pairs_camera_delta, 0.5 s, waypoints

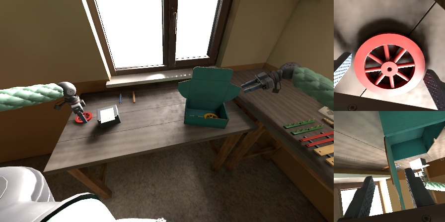R 469 -136 739, -81 35 47, -16 64 -75, 46. L -560 36 827, 1 74 67, -59 -54 60, 110. Base. Head 17 42. Camera 603, 0 -74 -68

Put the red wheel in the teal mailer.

R: position x=+0 y=+0 z=+0 | L: position x=+0 y=+3 z=+3 rotation rx=+0.0 ry=+0.0 rz=+0.0 grip=-20 | base forward=+0 left=+0 turn_left=+0.0 | head pan=-0.1 tilt=+0.0
